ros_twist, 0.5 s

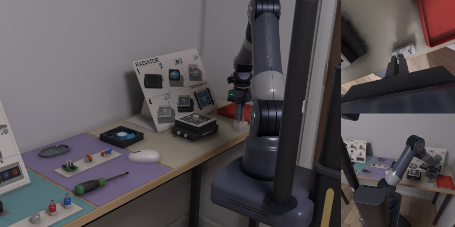R 353 -362 55, 0 0 -100, -18 -98 0, 8. Base. Camera -452 1210 692, 56 -76 -34, -80 -60 3

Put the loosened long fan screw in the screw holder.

twist: {linear: {x: -0.002, y: 0.000, z: -0.012}, angular: {x: 0.00, y: 0.00, z: 0.00}}
gripper: {position: 0.000}
cmd_vel: {linear: {x: 0.000, y: 0.000}, angular: {z: 0.000}}
